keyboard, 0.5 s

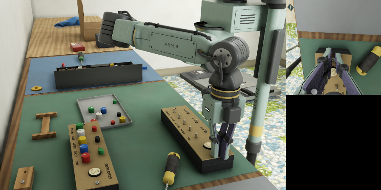R 185 422 623, 0 100 0, -95 0 -33, 7. Base. Camera 487, 0 40 92, 100 1 0

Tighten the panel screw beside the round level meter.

> a6 w2 e61 x7
